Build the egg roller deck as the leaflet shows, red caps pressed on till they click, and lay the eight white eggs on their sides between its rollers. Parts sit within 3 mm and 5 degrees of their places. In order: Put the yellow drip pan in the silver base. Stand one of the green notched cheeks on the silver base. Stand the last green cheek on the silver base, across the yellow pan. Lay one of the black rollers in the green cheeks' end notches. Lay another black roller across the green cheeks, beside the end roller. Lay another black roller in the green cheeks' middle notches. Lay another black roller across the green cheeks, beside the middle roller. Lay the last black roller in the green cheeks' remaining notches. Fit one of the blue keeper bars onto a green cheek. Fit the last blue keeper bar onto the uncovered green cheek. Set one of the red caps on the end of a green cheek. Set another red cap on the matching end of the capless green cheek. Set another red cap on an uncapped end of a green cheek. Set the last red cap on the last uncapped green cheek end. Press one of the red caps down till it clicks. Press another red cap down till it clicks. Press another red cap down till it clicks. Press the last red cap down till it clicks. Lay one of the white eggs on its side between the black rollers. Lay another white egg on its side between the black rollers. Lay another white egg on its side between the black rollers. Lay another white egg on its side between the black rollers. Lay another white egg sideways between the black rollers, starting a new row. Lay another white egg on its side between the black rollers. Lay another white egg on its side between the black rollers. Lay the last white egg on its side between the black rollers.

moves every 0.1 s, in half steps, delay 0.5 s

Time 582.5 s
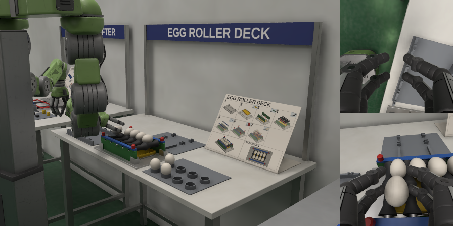C513 R437614669565548559565506424032t518476647i518524647m482526647r482473647e423582559 L352611727500600500560500580022t518518647i518481647m482481647r482519646e349562650

R503506497500498500500
R505512497498496499500m500480494r500520494
R503518497r500521494
R503524497499498502500
R501522498m500479494r500521493
R501514498r500522493
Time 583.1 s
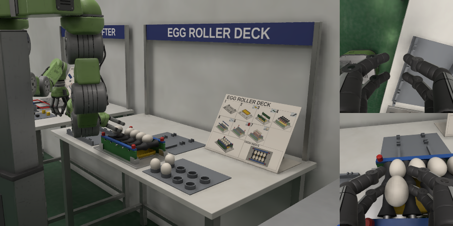C513 R438615669565548559565506424032t518476647i518524647m482526647r482474647e423582559 L352611727500600500560500580022t518518647i518481647m482481647r482519646e349562650

hold
Rm500478493
hold
Rm500477493
Rt500494500i500505500m500483494r500517494
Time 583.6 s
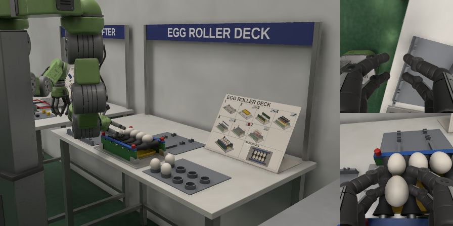C513 R438620669564549560566505425032t518476647i518524647m482526647r482474647e423583559 L352611727500600500560500580022t518518647i518481647m482481647r482519646e349562650

R501498496501500498500t500489500i500511500m500489495r500511495
Rt500484500i500516500m500497497r500503497
Rt500483500i500518500m500505499r500495499
R499496498t500483500i500518500m500514501r500486500
R499492498m500517501r500483501
R501484498m500518501r500482501
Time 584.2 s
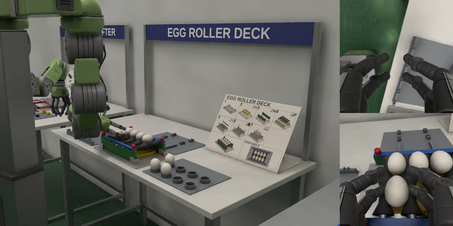C513 R438620669564549560566505425042t518471647i518529647m482527646r482474646e423583559 L352611727500600500560500580022t518518647i518481647m482481647r482519646e349562650

R501474496m500513500r500487500
R501466496r500492500
R501462496
R501466498
hold
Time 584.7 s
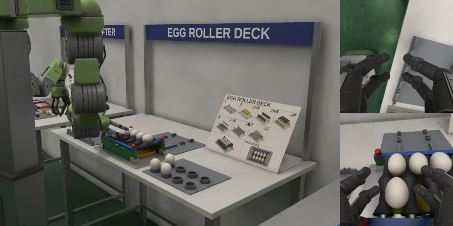C513 R438619669564548560566505425085t518449647i518550647m482543647r482457646e423583559 L352611727500600500560500580022t518518647i518481647m482481647r482519646e349562650

hold
hold
R515494483499506510500t500507499i500496499m500494500r500506500
R532488467495512524500t500513499i500490499m500488500r500512500
R552488448489520539500t500512500i500489500m500488500r500512500
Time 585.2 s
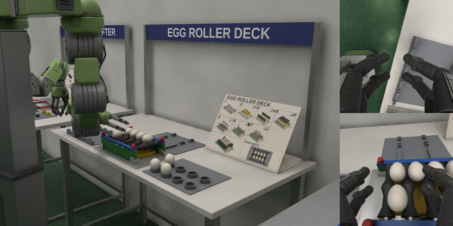C513 R438611669564548560566505425086t518449647i518551647m482550646r482449646e423582558 L352611727500600500560500580022t518518647i518481647m482481647r482519646e349562650

R565490439485526548500i500488500m500489500r500511500
R573492433481528553500t500503500i500495500m500495500r500505500
R575494432479530554500t500504500i500495500m500496500r500504500
R575494432479532554500t500502500i500497500m500496500r500504500
R576494430479534552500t500507499i500489498m500489498r500511498
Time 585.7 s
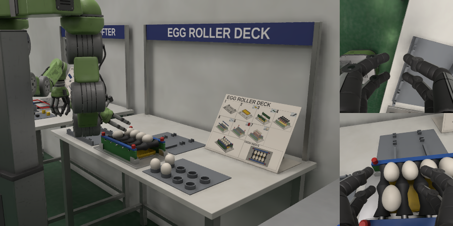C513 R444610663560560553559512420067t518460646i518543646m482541646r482459646e426580555 L352611727500600500560500580022t518518647i518481647m482481647r482519646e349562650

R583496419480536550500t500502500i500498500m500498500r500502500
R590496409482538551500m500502500r500498500
R592498403482538551500t500498501m500505501r500495501
R590500403480538548500
R586504402482540549500
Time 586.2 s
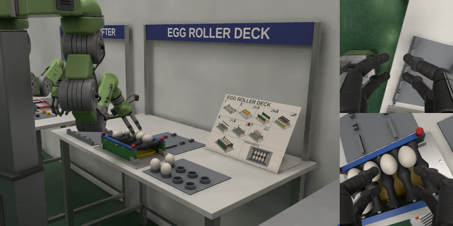C513 R462609645534590527527518406053t518465646i518534646m482532646r482467646e431575554 L352611727500600500560500580022t518518647i518481647m482481647r482519646e349562651

R582512400486542548500
R575520394493544546500
R569530386499546541500
R563534380507542533500
R555536378513536529500
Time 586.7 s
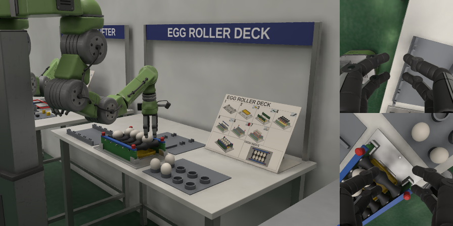C513 R483610621496600508488507401052t518465647i518534646m482534646r482466646e441567557 L352611726500600500560500580022t518518647i518481647m482481647r482519646e349562650

R547542384516534525500
R538548401514532523500
R519558441509520513500
R501564482
R486562506
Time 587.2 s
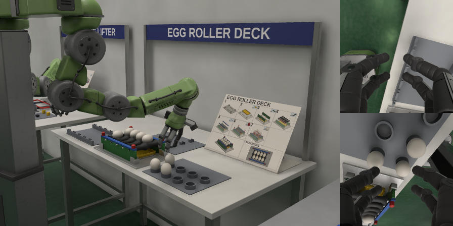C513 R500617592465592519452500412052t518465647i518534646m482534646r482466646e451565551 L352611726500600500560500580022t518518647i518481647m482481647r482519646e349562650

R477552514
R478540512
R483530510
R493516504
hold
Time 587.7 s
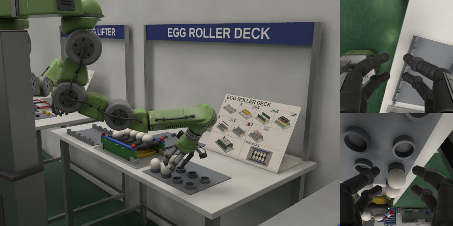C513 R504632580459586531439500421052t518465647i518534646m482534646r482466646e454572546 L352611726500600500560500580022t518518647i518481647m482481647r482519646e349562651

hold
hold
hold
hold
R496498499
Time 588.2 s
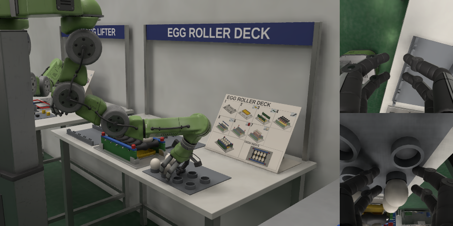C513 R500639582459586531439500421052t518465647i518534646m482534646r482466646e451576546 L352611726500600500560500580022t518518647i518481647m482481647r482519646e349562650

hold
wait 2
R498500499t500506500i500495500m500495500r500505500
Rr500510500
Rt500506499i500495500m500495500r500505500
R498498499t500506499i500495500m500495500r500505500
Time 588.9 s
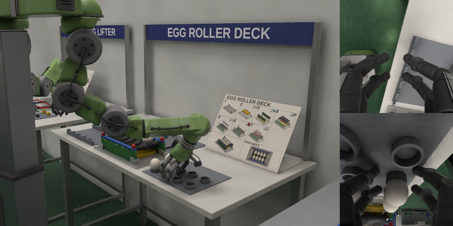C513 R500639582460586531439500421052t518465647i518534646m482534646r482466646e451576546 L352611726500600500560500580022t518518647i518481647m482481647r482519646e349562650

Ri500495500m500495500r500499500
R499494498t500501500i500499500m500499500r500502500
R499476498t500502499i500495498m500493498r500508498
R500454500t500507498i500488496m500486496r500516496
R499438502t500513496i500481494m500479493r500522493
R499432510499498502500m500479493
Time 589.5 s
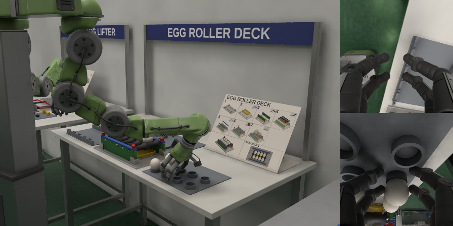C513 R500638583460586531439500421036t518475646i518527646m482529647r482472647e450576546 L352611726500600500560500580022t518518647i518481647m482481647r482519646e349562650

R499430535496486501500t500504499i500494499m500482495r500518495
R497430562490474499500t500490504i500514506m500497501r500502501
R488434588485462496500i500516506
R478442602484456489500m500495501r500503500
R464458600499460473500r500505499
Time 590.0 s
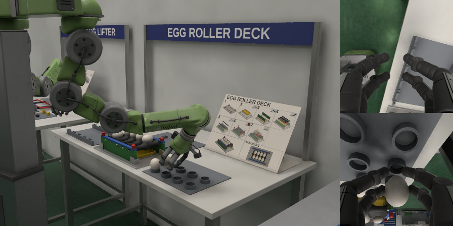C513 R500627584460586531439500421009t518486643i518511641m482527646r482474646e450571547 L352611726500600500560500580022t518518647i518481647m482481647r482519646e349562651

R450474588516468457500m500494499
R432486581527474449500m500493499r500506499
R424492578529476448500m500493498r500507498
R423498576529474448500m500492498
R428504573529474450500m500492497r500508498
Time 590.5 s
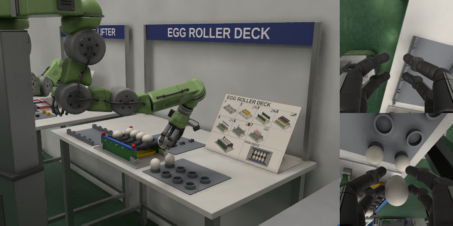C513 R496612606463592509467496406032t518476647i518524647m482528648r482472648e454560558 L352611727499600500560500580022t518518647i518481647m482481647r482519646e349562650

R431506570527476447500m500491497r500508498
R430506565527478447500r500509498
R429506561528480445500r500510498
R428506557528482445500m500490497r500510497
R423506559526484445500r500511497
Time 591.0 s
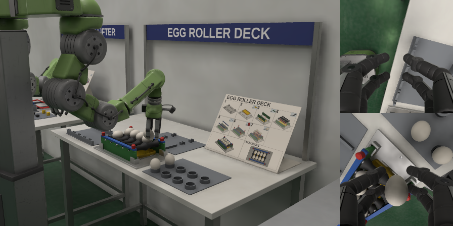C513 R479611627504596527497527404032t518476647i518525647m482527648r482472647e435576551 L352611726500600500560500580022t518518647i518481647m482481647r482519646e349562650

R422508563525484447500r500511497
R427510559523484448500m500489497r500511497
R438510549522484452500r500512497
R458508532517488461500m500488497
R480504513514490473500r500513497
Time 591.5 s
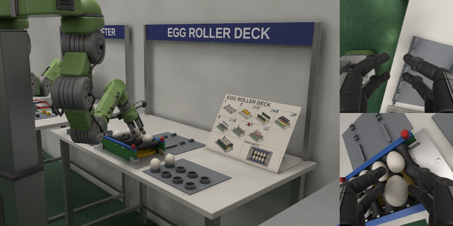C513 R461612645541576549530540413032t518476647i518525647m482527647r482473647e429584540 L352611726500600500560500580022t518518647i518481647m482481647r482519646e349562651

R494502500509494484500m500487497
hold
Rm500486497r500514497
Rm500486496r500514496
Rm500485496
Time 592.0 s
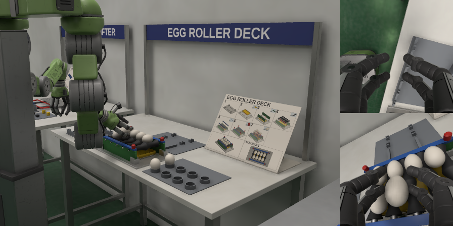C513 R448613657559548565555536425032t518476647i518525647m482527647r482473647e429588541 L352611727500600500560500580022t518518647i518481647m482481647r482519646e349562650

R501498498r500515496
Rm500484496
hold
R503498497m500483496
Rr500516496
Rm500482495r500516495
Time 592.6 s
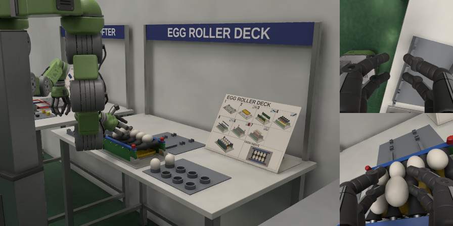C513 R448613657559545567557536426032t518476647i518525647m482527647r482474647e430588540 L352611727500600500560500580022t518518647i518481647m482481647r482519646e349562651

hold
R499500498499500502500r500517495
R501502498496498505500m500481495
R502504499494496507500m500481494
R502504499494496507500r500518495
R502506499496496507500m500480494
R502514499
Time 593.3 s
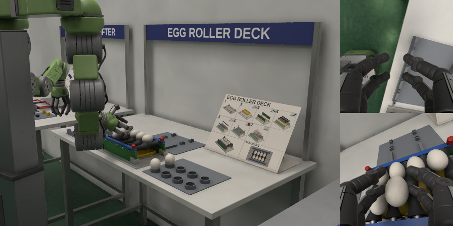C513 R448613657559545567556536426032t518476647i518525647m482527647r482474647e429588540 L352611727500600500560500580022t518518647i518481647m482481647r482519646e349562651

R501520498498498501500r500519494
R501520496m500479493
R501514496
Rr500520494
R501500498m500479493
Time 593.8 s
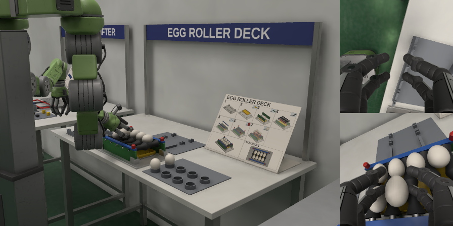C513 R448615657554551566557536426032t518476647i518525647m482526647r482474647e429588540 L352611727500600500560500580022t518518647i518481647m482481647r482519646e349562651

Rm500478493
hold
Rt500498500i500501500m500479493r500519494
Rt500492500i500507500m500485494r500514495
R501500496502502501500t500487500i500512500m500492496r500507496
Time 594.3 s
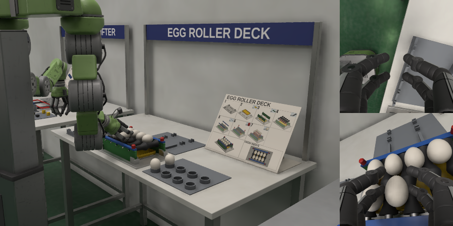C513 R448619657554552566557535426032t518476647i518525647m482526647r482474647e429588540 L352611727500600500560500580022t518518647i518481647m482481647r482519646e349562651

Rt500484500i500517500m500500497r500499497
R499498498t500483500i500518500m500509499r500490499
R501494498t500485500i500516500m500516501r500484501
R501488496m500519501r500481501
R504480493m500517501r500485501
R504472493t500499500r500490501
R504464493
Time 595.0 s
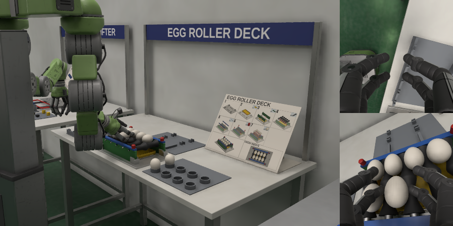C513 R448619657555552566556536425066t518458647i518541647m482528645r482471645e429588540 L352611727500600500560500580022t518518647i518481647m482481647r482519646e349562651

R505462491m500503500r500498500
R504472493
hold
hold
hold
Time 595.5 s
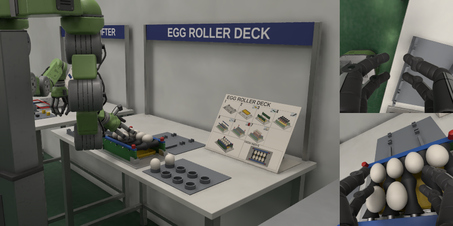C513 R449613657555552566556536426086t518449647i518551647m482550646r482450647e430588540 L352611727500600500560500580022t518518647i518481647m482481647r482519646e349562651

R520494487497504510500t500505500i500497500m500495501r500504500
R541488474495512524500t500511500i500491500m500489501r500510500
R567488461493520540500t500512500i500489500m500488500r500512500
R584492453490526551500i500489500m500489500r500512500
R588496452488528557500t500504500i500495500m500495500r500505500
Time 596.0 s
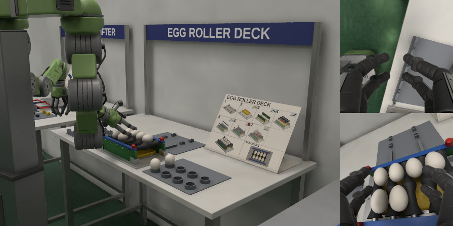C513 R449610656555552566556536425085t518449647i518551647m482551646r482449647e430587539 L352611727500600500560500580022t518518647i518481647m482481647r482519646e349562651

R585496455490528557500t500504500i500495500m500495500r500505500
R591498449488528557500t500502500
R600498441488530557500t500507498i500489498m500489498r500511498
R609500431488530557500t500502500i500498500m500498500r500502500
R610504427488528557500m500501500r500499500
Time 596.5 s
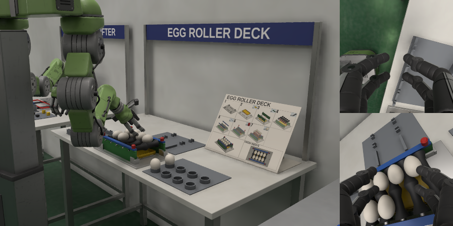C513 R466609646542574553527546415061t518462647i518539647m482538647r482463647e429584540 L352611726500600500560500580022t518518647i518481647m482481647r482519646e349562651

R596510431488528557500r500496501
R578516437486530556500i500501500
R563528432486530558500
R555538422488528557500
R547548415489528555500
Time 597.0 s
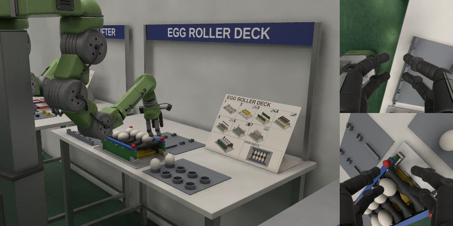C513 R491610631509592539481540410051t518466647i518533647m482532646r482468646e438579551 L352611727500600500560500580022t518518647i518481647m482481647r482519646e349562651

R539558420488526549500
R520564450493516531500
R500568484
R484564506
R477554514499500498500
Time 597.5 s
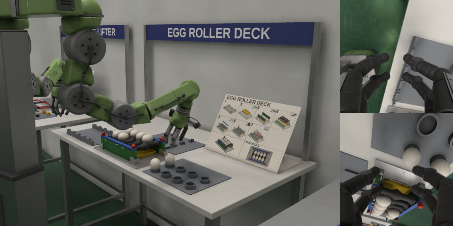C513 R506618612469590532445511417052t518466647i518534647m482534646r482466647e457572556 L352611727500600500560500580022t518518647i518481647m482481647r482519646e349562650

R477540514
R483530510
R491516502
hold
hold
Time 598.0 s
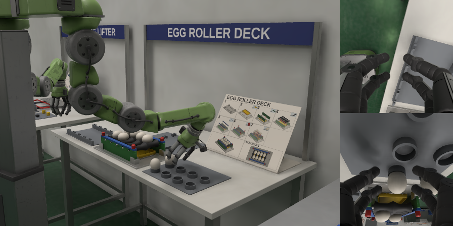C513 R506634607459585532438500421052t518466647i518534647m482534646r482466647e462576556 L352611726500600500560500580022t518518647i518481647m482481647r482519646e349562650

hold
R498498501t500503500i500497500m500497500r500503500
R496498501t500506500i500495500m500492500r500505500
R496500501i500495500m500495500r500505500
Rt500506500i500495500m500495500r500505500
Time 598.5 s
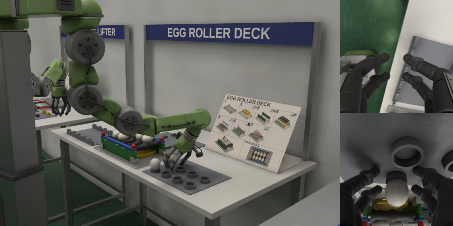C513 R504639609459586532438500421052t518466647i518534647m482534646r482466647e460578556 L352611726500600500560500580022t518518647i518481647m482481647r482519646e349562650

R499498498t500505500i500495500m500495500r500505500
R501494498t500501500i500498500m500499500r500501500
R501474498t500504498i500494498m500494498r500506498
R498452499t500508497i500488496m500487496r500513496
R496438501t500511496i500485495m500483495r500517495
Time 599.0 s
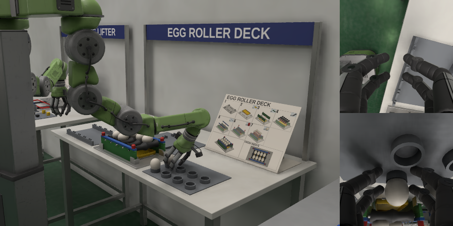C513 R504639609459586532438500421042t518472647i518530647m482529647r482471647e460578556 L352611726500600500560500580022t518518647i518481647m482481647r482519646e349562650

R493434504501498498500i500488496m500483495r500517495
R486438513499492487500t500503499i500495499m500485496r500515496
R476442525499484475500t500491504i500511505m500497501r500503501
R460444541501476461500t500491504i500512505
R448446552501470451500r500504501
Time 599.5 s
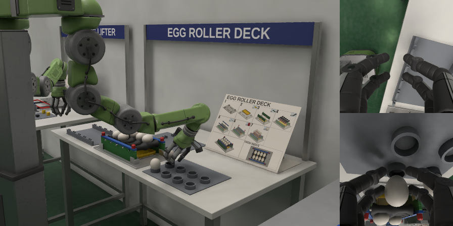C513 R504630609460586532438500421020t518481644i518517643m482527646r482473646e459576556 L352611727500600500560500580022t518518647i518481647m482481647r482519646e349562650

R445456549505468445500m500495500r500506500
R447470541509470446500m500494499r500506499
R441484541513470446500i500501500r500507498e430516460 Le501502502
R431494545513472446500m500493499r500507498 Le499496502
R427498546515472446500m500492498r500507498
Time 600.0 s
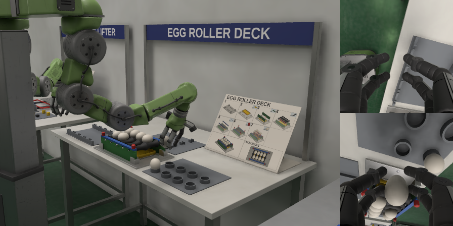C513 R497616618480594527454515413030t518476647i518523647m482528647r482472648e448574556 L352611726500600500560500580022t518518647i518481647m482481647r482519646e349562650

R427502544515472446500m500491498r500508498
R430504543516472444500
R433506539516474444500m500490497r500509497
R436508536518474445500
R439508533518476445500m500489497r500509497
